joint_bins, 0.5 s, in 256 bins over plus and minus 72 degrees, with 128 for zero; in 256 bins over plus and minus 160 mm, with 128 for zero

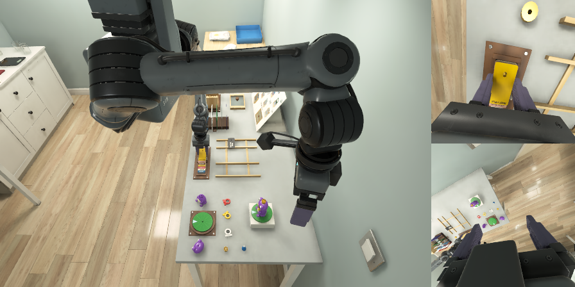R joints 142 32 -144 76 -83 45 116, 541 -374 659, 0 0 -100, 0 -100 0, 94. L joints -12 51 -68 109 -10 -57 9, 76 214 38, 0 0 -100, 97 26 0, 41. Torso joints 741. Base. Camera 468 -675 1109, -23 66 -72, 96 28 -5

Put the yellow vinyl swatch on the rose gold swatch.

128 128 128 128 128 128 128 255 128 128 128 128 128 128 128 153 128 128 128 128
